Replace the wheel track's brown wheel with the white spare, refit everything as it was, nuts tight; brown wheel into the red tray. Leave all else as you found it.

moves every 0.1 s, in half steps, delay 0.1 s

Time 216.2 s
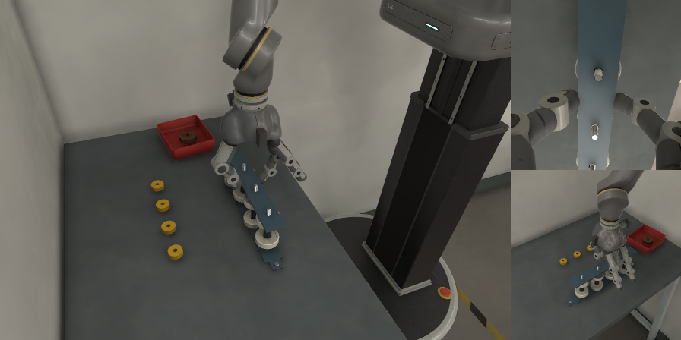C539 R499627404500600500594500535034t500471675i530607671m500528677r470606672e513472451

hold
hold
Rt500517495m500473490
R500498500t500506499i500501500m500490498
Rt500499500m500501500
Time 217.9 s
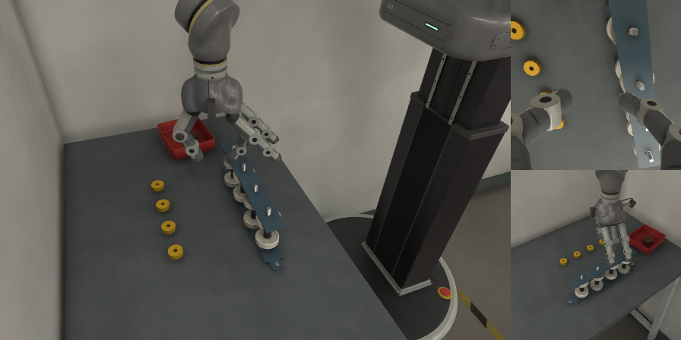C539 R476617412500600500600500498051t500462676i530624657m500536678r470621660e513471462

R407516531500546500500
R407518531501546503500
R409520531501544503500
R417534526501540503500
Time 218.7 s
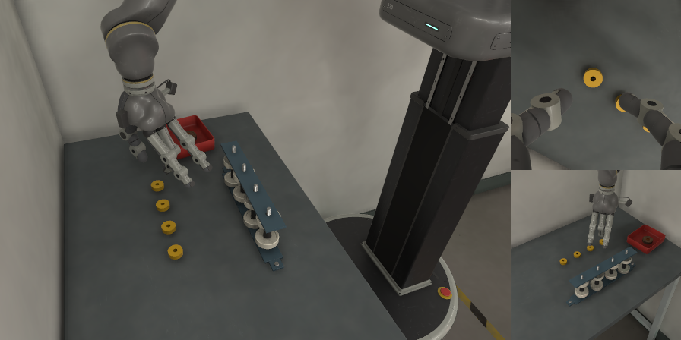C539 R444635422501600500585499447051t500462676i530625657m500536678r470624657e503497462

R501544498
R503520499
hold
hold
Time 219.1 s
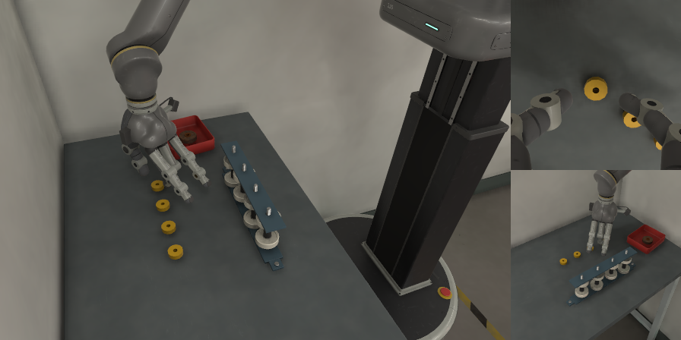C539 R444641422500600500585500447051t500462676i530625657m500536678r470624657e502501461

hold
hold
R500508500t500504500m500495500
R500516500
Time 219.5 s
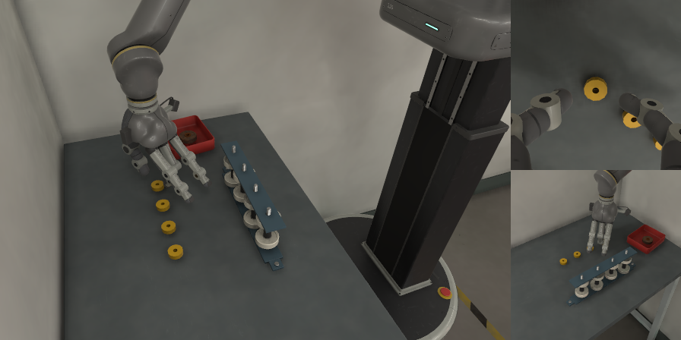C539 R444642422499600500585500447050t500462676i530625657m500535678r470624657e502502461

R503520499t500504500m500495500
R500520500t500500501m500499500
R500518500500500500500t500506499i500498502m500491498r500498502
R500516500t500503500i500499500m500499500r500500499
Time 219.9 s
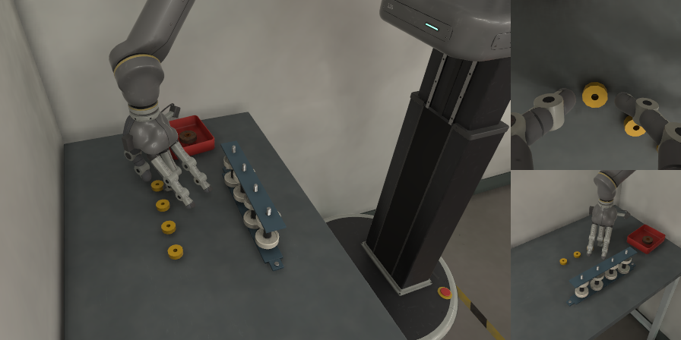C539 R444645422500600500585500447043t500465676i530625657m500531678r470624657e502504460

R500510500t500507499i500499501m500491498r500499501
R500502500t500500501i500501499m500503501r500501499
Ri500504496r500504496
Ri500503497r500503497
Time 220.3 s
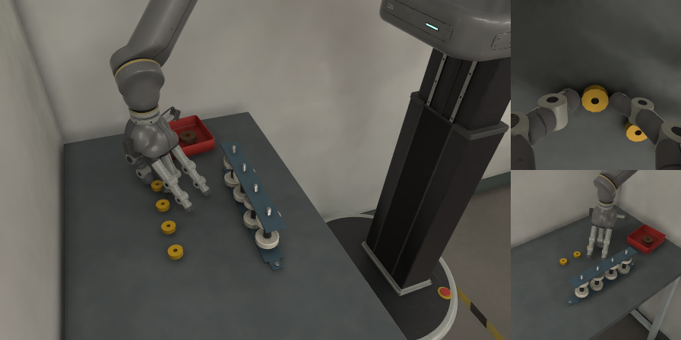C539 R445647422500600500585500447035t500469676i530623659m500528678r470623659e501506460

Rt500503500i500502498m500497500r500502498
Rt500505500i500502498
Rm500495500
Rt500505500m500496500
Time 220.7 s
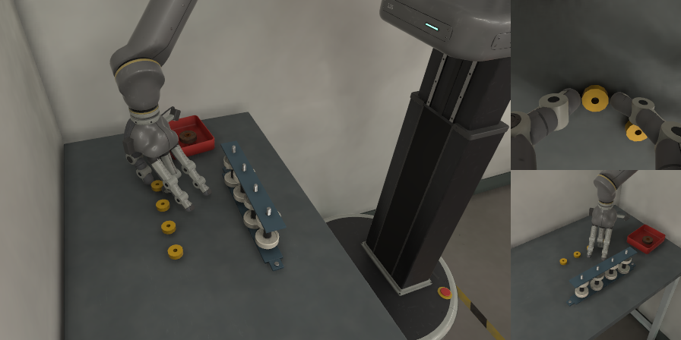C539 R444647422500600500585500447030t500472676i530622659m500525678r470622659e501506460

Rt500505500m500496500
Rt500502500m500499500
Rt500504498i500502498m500494498r500502498
Rt500508497i500498502m500487496r500498502
Rt500511496i500494505m500483494r500494505
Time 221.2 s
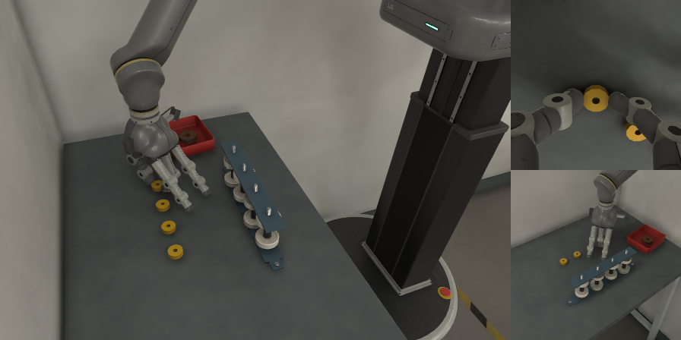C539 R444647422500600500585500447025t500475676i530621660m500523678r470622660e501506460

Ri500492506r500491507
R500498500t500511496i500492506m500484494r500491507
R500484500i500494504r500494504
R500462500t500511497i500498501r500497502
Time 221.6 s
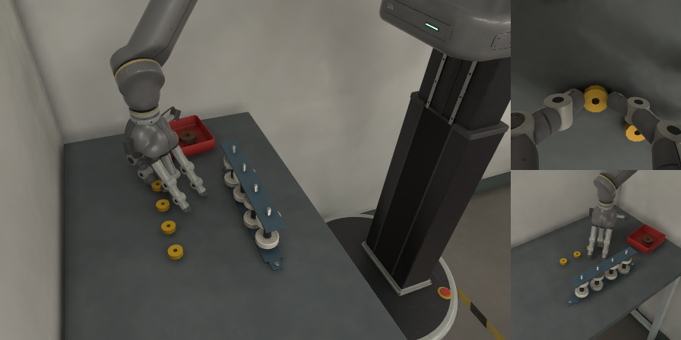C539 R445646422500600500585500447023t500476675i530608670m500521677r470610669e501505460

R500434500
R502412501i500502499r500496502e514436519
R515404503501492498500
R535410505501482498500
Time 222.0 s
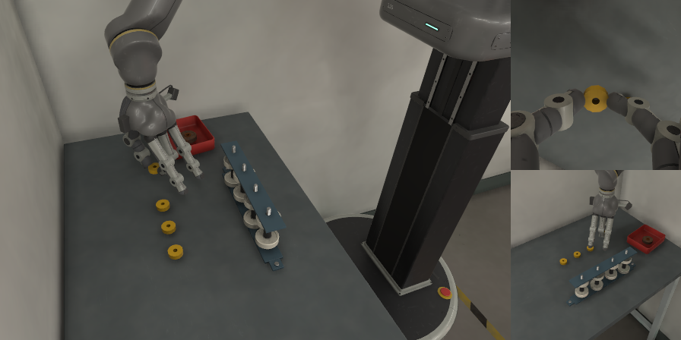C539 R445631422499600500585501448023t500476675i530604673m500522677r470607671e503495462

R562430508500472500500r500495503
R586452512498460499500r500494503
R596466514499454497500
R599474514501454498500
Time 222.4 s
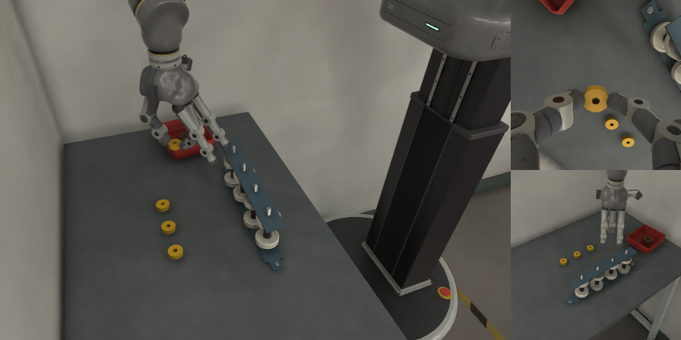C539 R463616425499600500597501475023t500476675i530607671m500522677r470600674e512473470

R599478514501452498500r500497501
R599480514501454498500r500497501
R589494512499458497500
R571512509499466497500r500497501
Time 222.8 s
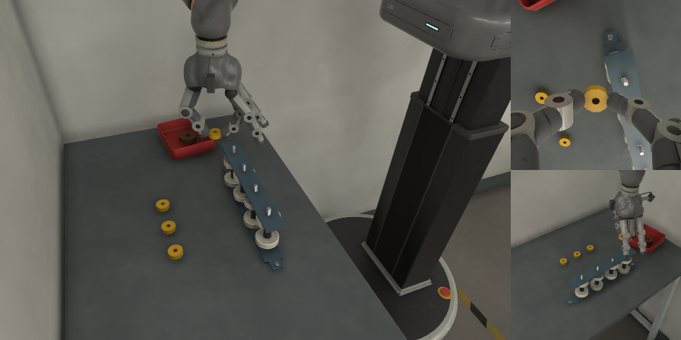C539 R484612428499600500600501510023t500476675i530607671m500522677r470596676e520462472

R542528506501480498500
R513534502
R503524499
hold
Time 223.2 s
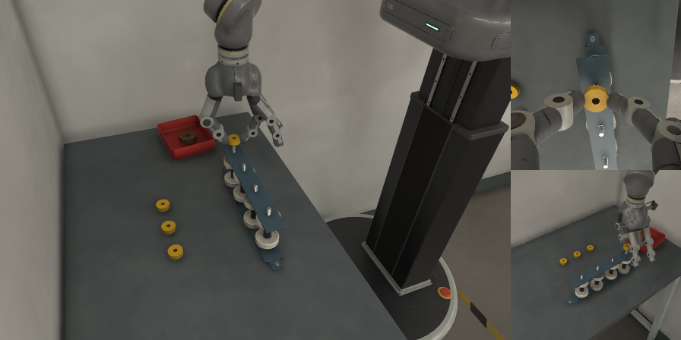C539 R490618429500600500598500519023t500476675i530607671m500522677r470594676e518464470

hold
hold
hold
R498502499
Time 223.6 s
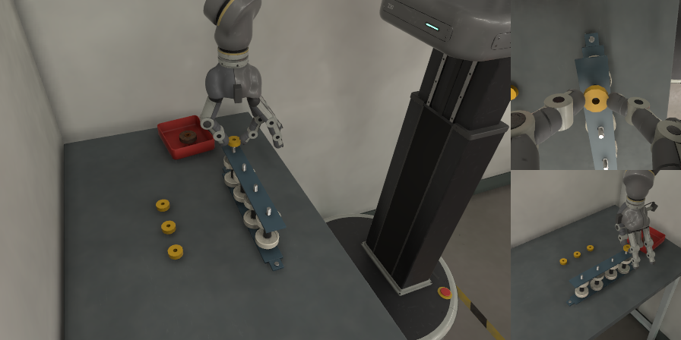C539 R490618429500600500598500518023t500476675i530607671m500522677r470594676e518464470

R498506499
R500508500
R500510500
R500510500
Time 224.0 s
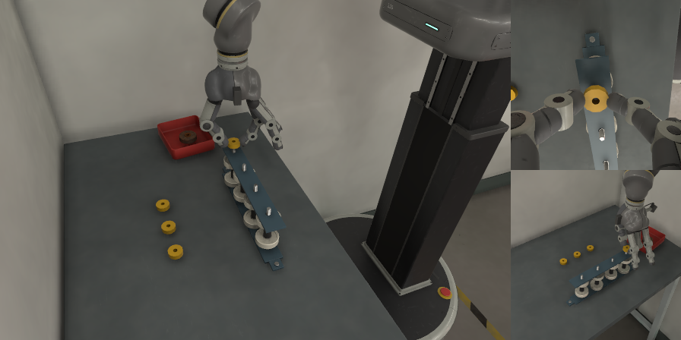C539 R490620429500600500598500519023t500476675i530607671m500522677r470594676e517465469

R500510500
R500508500
R500508500
hold
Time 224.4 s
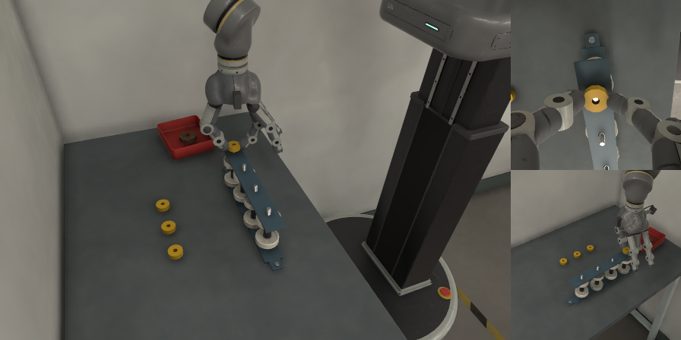C539 R490622429500600500598500518023t500476676i530607671m500522677r470594676e516467469

hold
R500502500500514500500e498504506
R500502500500534500500
R500500500500558500500
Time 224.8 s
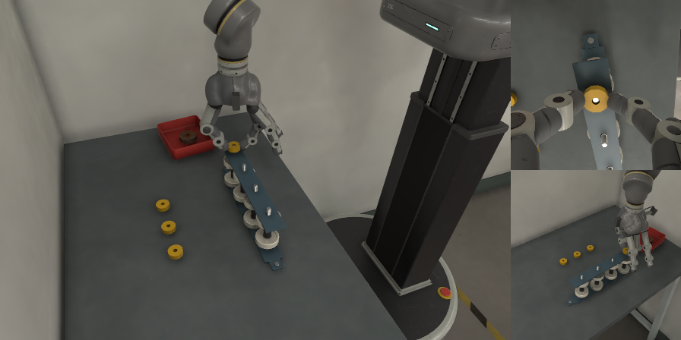C539 R490622429500600500600500506023t500476675i530607671m500522677r470594676e516467469

R500502500500578500500
R500502500500592500500
R500500500500598500500
R500502500500602500500
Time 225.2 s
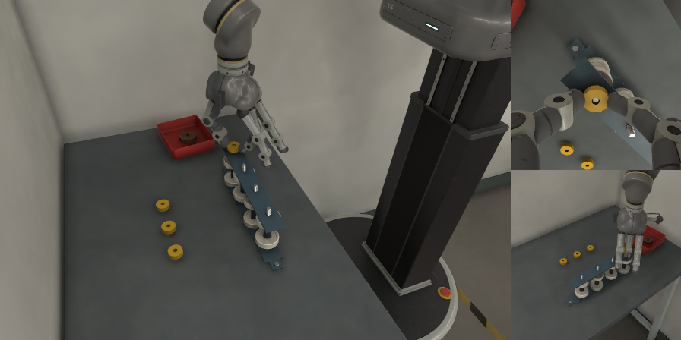C539 R490622429500600500582500443023t500476676i530607671m500521677r470594676e517465463

R500502500500602500500
R500502500500602500500
R500502500500602500500
R500502500500602500500
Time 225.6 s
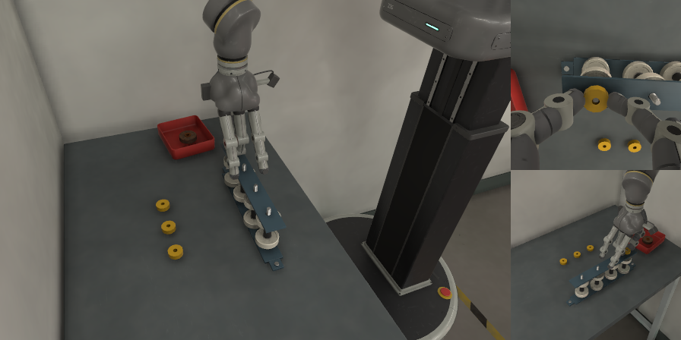C539 R490622429500600500526500403023t500476676i530607671m500521677r470594676e518463457

R500502500500602500500
R500502500500602500500
R500502500500602500500
R500502500500602500500
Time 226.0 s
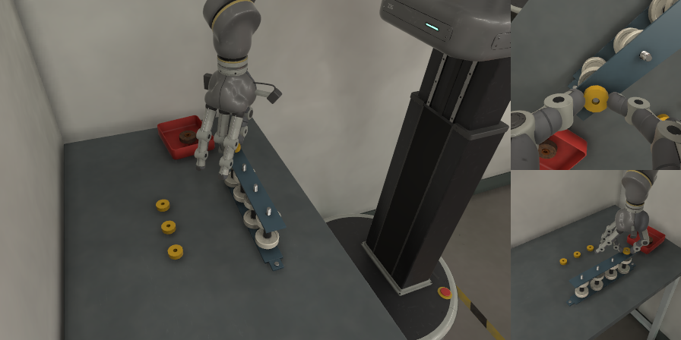C539 R490622429500600500450500414023t500476676i530607671m500521677r470594676e520461449

R500502500500602500500
R500502500500602500500
R500502500500602500500
R500502500500602500500
